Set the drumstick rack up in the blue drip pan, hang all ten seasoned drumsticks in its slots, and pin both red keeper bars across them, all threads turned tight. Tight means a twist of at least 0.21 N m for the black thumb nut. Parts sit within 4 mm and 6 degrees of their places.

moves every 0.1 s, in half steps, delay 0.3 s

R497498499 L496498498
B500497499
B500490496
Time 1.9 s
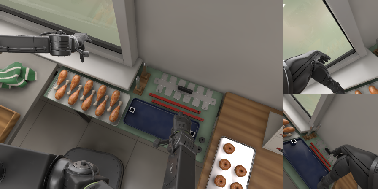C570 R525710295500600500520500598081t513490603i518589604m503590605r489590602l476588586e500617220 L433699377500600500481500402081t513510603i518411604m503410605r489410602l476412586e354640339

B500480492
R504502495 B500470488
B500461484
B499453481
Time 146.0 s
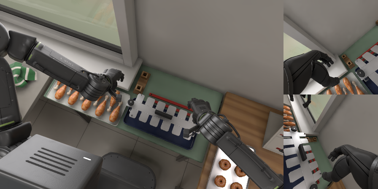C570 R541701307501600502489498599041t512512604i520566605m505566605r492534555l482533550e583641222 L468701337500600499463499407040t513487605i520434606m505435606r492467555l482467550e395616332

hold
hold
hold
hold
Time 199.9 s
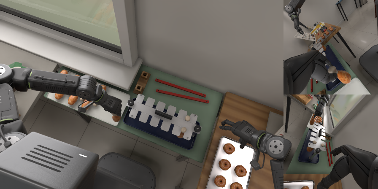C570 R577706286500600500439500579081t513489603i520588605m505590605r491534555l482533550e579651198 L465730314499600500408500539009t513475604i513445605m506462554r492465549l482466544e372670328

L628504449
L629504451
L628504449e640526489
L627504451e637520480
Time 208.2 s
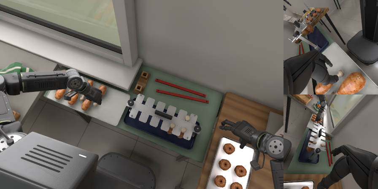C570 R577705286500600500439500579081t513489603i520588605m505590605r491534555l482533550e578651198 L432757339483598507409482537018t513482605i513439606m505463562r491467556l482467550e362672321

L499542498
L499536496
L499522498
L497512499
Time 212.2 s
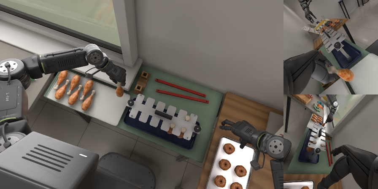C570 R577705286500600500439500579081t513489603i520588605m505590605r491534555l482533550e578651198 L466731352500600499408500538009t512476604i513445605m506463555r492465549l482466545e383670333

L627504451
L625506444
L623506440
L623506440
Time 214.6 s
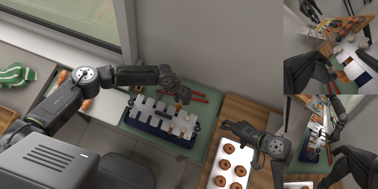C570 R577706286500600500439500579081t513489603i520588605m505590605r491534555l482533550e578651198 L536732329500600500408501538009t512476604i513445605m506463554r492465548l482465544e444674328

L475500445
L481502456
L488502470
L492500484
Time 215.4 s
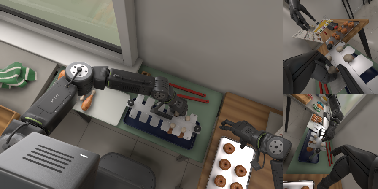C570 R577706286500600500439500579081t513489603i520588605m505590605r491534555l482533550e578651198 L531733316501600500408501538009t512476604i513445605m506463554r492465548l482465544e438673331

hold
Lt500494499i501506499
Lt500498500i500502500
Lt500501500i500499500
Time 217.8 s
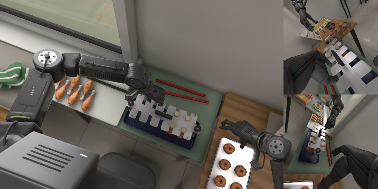C570 R577705286499600500439500579081t513489603i520588605m505590605r491534555l482533550e578651198 L504723327496600502408496538018t513482604i512439605m506463562r492466554l482467549e414665339

L370506548503500508500
L370516546503500508500e403490475
L376534546503502508500
L381552542501502508500
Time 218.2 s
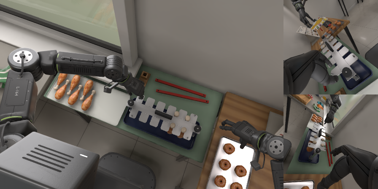C570 R577706286499600500439500579081t513489603i520588605m505590605r491534555l482533550e578651198 L483723335493600503408492538018t513482604i512439605m506463562r492466555l482467550e395663338

L389568541503500508500
L394576537503500508500
L396582537503500508500
L398582536503500508500
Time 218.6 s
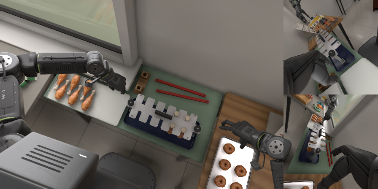C570 R577705286499600500439500579081t513489603i520588605m505590605r491534555l482533550e578651198 L462729342489599505409488539018t513482604i512439605m506463562r492466555l482467550e379662334

L398584536503500508500e472516480
L401582537
L408576535504500505500
L421568529
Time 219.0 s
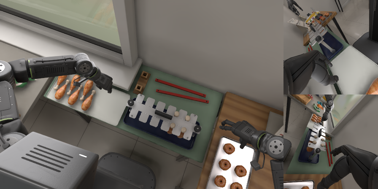C570 R577705286500600500439500579081t513489603i520588605m505590605r491534555l482533550e578651198 L445743349485599506409484539018t513482604i512439605m506463562r492466555l482467550e371666329

L447546518
L472524510
hold
hold
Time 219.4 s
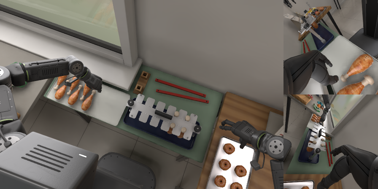C570 R577705286500600500439500579081t513489603i520588605m505590605r491534555l482533550e578651198 L431755355483598507410482538018t513482604i512439605m506463562r492466555l482467550e368669326

L499498498
hold
hold
hold
hold
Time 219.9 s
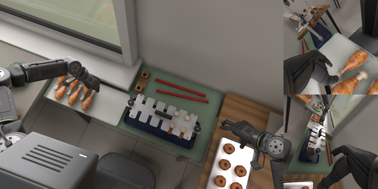C570 R577705286500600500439500579081t513489603i520588605m505590605r491534555l482533550e578651198 L429757355483598508410481538018t513482604i512439605m506463562r492466555l482467550e367670325

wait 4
L497520497
L497540497
L497552497
L499548498500500500500
L499542498
L499534498
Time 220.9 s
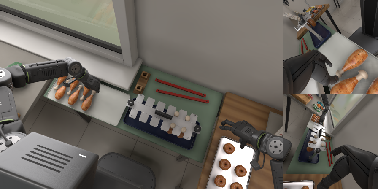C570 R577705286500600500439500579081t513489603i520588605m505590605r491534555l482533550e578651198 L428760355483598507410481538018t513482604i512439605m506463562r492466555l482467550e368672325

L499522498
hold
hold
hold
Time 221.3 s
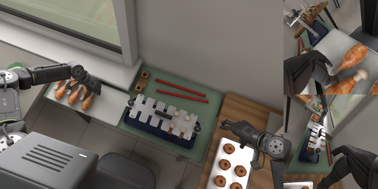C570 R577705286500600500439500579081t513489603i520588605m505590605r491534555l482533550e578651198 L428767355483598507410481539018t513482604i512439605m506463562r492466555l482467550e371676325

L497502499
Lt500495500i500505500
hold
Lt500495500i500505500
Lt500495500i500505500
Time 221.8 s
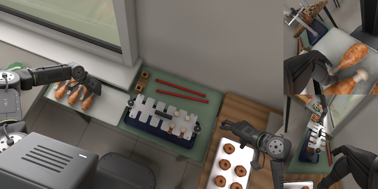C570 R577705286500600500439500579081t513489603i520588605m505590605r491534555l482533550e578651198 L429769355483598507410481538018t513482604i512440605m506463562r492466555l482467550e371677325

Lt500501500i501505500
L497500499t501497499i501504499
Lt501492498i501507498m500500498r500500498l500500498
Lm500500497
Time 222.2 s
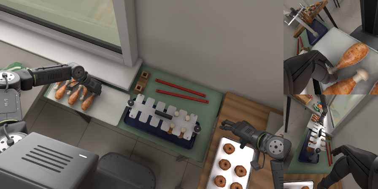C570 R577705286500600500439500579081t513489603i520588605m505590605r491534555l482533550e578651198 L429769355483598507410481538011t513478605i512444606m506463562r492466555l482467550e371677325

Lt500493499i500504499r500500497
Lt500495499m500500497l501500498
Lr500499498
Ll500499499
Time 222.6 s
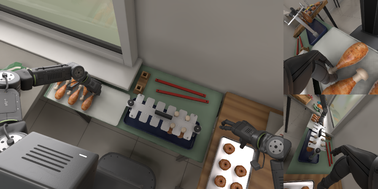C570 R577706286500600500439500579081t513489603i520588605m505590605r491534555l482533550e578651198 L428769355483598507410481538010t513477604i513446605m506463560r492466554l482467548e371677325

hold
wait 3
L497474499494500489500
L495448497491500480500
L490418489489500472500e451468480
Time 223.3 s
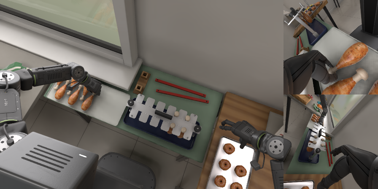C570 R577705286500600500439500579081t513489603i520588605m505590605r491534555l482533550e578651198 L428769355483598507410481538010t513477605i513446605m506463557r492465551l482466546e371677325

L484404478489500472500e441458473
L478398459490500478500e434448467
L475400443t501494499i501505499r500500499l500500499
L482400434t501493498i501507498m500500499
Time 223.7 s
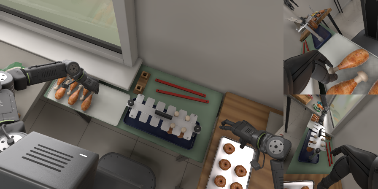C570 R577706286500600500439500579081t513489603i520588605m505590605r491534555l482533550e578651198 L428762355491600503408490539010t513477604i513445605m506463557r492465551l482466546e367675323

L499404433t501492498m500500498r500499498
L540418442i501508498l500500499
L579434453
L607452456m500500499l500499499
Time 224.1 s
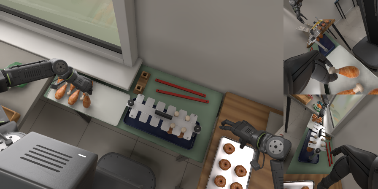C570 R577705286500600500439500579081t513489603i520588605m505590605r491534555l482533550e578650198 L425744345500600500408500539010t513477604i513446605m506463557r492465550l482466546e356665317

L616460451500498500500r500500499
L613470435e551508544
L604476419
L595484405
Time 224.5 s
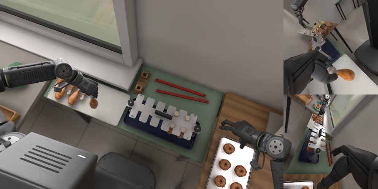C570 R577705286500600500439500579081t513489603i520588605m505590605r491534555l482533550e579650198 L437733337500600500408500539009t513476604i513446605m506463555r492465549l482465545e355662317

L590490398
L590496398
L594500403
L602502415e604542539
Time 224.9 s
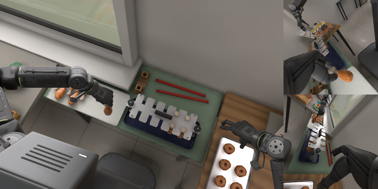C570 R577705286500600500439500579081t513489603i520588605m505590605r491534555l482533550e578650198 L455730324499600500408499538009t513476604i513446605m506463555r492465548l481465544e363664324

L613504427e616544537
L619506439e630542530
L623506446e635540520
L625506452e636538509
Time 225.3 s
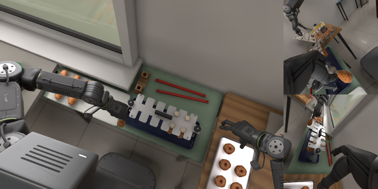C570 R577705286500600500439500579081t513489603i520588605m505590605r491534555l482533550e579650198 L471730309499600500408499539009t513476604i513446605m506463555r492465548l481465544e377670330

L623506452e635534499
L613506458e622528493
L595504464e603522487
L561502475e566514489
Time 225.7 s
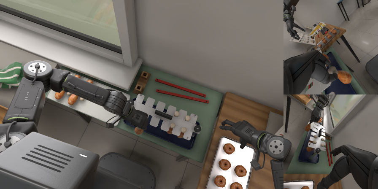C570 R577706286500600500439500579081t513489603i520588605m505590605r491534555l482533550e578650198 L492731300499600500408500539009t513476604i513446605m506463555r492465548l481465544e399677335

L530500488e534506493
hold
hold
hold
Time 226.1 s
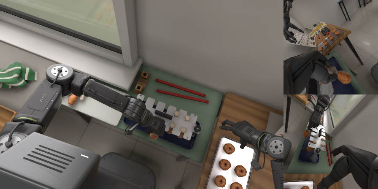C570 R577706286500600500439500579081t513489603i520588605m505590605r491534555l482533550e578651198 L508732294499600500408500539009t513476604i513446605m506463555r492465548l481465544e417681333

hold
hold
hold
hold
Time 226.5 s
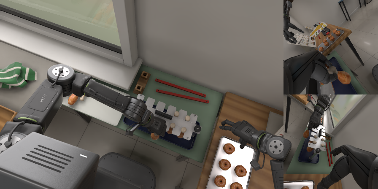C570 R577705286500600500439500579081t513489603i520588605m505590605r491534555l482533550e578651198 L508732295500600500408500538009t513476604i513446605m506463555r492465548l481465544e419681333

Lt499492498
hold
hold
L496498499
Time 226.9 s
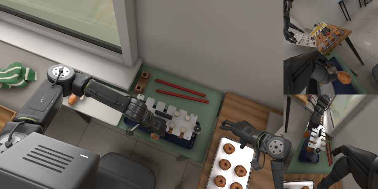C570 R577706286500600500439500579081t513489603i520588605m505590605r491534555l482533550e578651198 L508732295500600500408500538009t513476604i513446605m506463555r492465548l481465544e419681333

hold
hold
hold
hold
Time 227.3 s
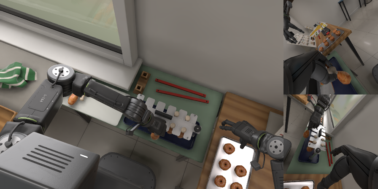C570 R577706286500600500439500579081t513489603i520588605m505590605r491534555l482533550e578651198 L508732295500600500408500538009t512476604i513446605m506463555r492465548l481465544e418681333

hold
hold
hold
Lt501493499
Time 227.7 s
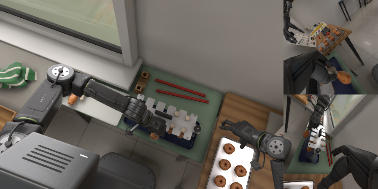C570 R577706286500600500439500579081t513489603i520588605m505590605r491534555l482533550e578651198 L508732295500600500408500538009t512476604i513446605m506463555r492465548l481465544e418681333

hold
L499498504
L506498517
L512498530
